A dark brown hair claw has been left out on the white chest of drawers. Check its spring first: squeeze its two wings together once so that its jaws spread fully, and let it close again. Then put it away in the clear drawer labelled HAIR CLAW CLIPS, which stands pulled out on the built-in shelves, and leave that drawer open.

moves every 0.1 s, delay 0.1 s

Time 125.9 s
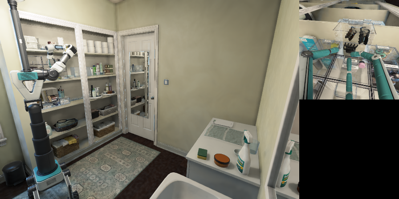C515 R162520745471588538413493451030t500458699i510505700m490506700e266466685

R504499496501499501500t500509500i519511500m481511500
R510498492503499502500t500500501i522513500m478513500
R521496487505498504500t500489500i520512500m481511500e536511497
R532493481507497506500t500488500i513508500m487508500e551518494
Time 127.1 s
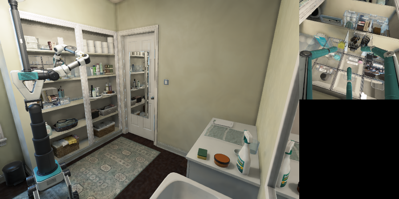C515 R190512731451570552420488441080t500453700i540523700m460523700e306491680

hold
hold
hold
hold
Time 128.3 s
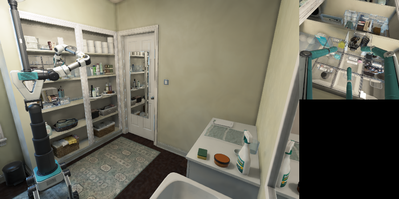C515 R191512730450569552421489440080t500453700i540523700m460523700e308494680

done
